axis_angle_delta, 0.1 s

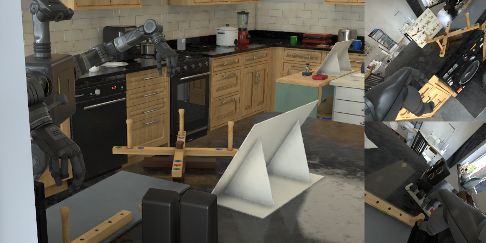R 323 -781 188, 0 1 -100, 90 -44 0, 30, tips 15 24 124, 24 69 125, 6 69 125, -10 40 66, -21 39 60. L 405 401 251, 0 -1 -100, -71 71 -1, 49, tips 15 -15 124, 24 -79 125, 7 -79 126, -10 -40 66, -21 -39 59. Camera 685 -1854 625, -9 96 -25, 100 9 1

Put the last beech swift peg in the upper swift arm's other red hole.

right position: 0.1 -2.4 -1.5; rotation: -0.10 0.04 -0.99 4.0; gripper: 3.0; thumb: 0.0 0.0 0.0; index: 0.0 0.0 0.0; middle: 0.0 -0.1 0.0; ring: 0.0 0.0 0.0; little: 0.0 0.0 -0.1
left position: 0.0 0.0 0.0; gripper: 5.0; thumb: 0.0 0.1 0.0; index: 0.0 0.0 0.0; ring: 0.0 0.0 0.0; little: 0.0 0.0 0.0
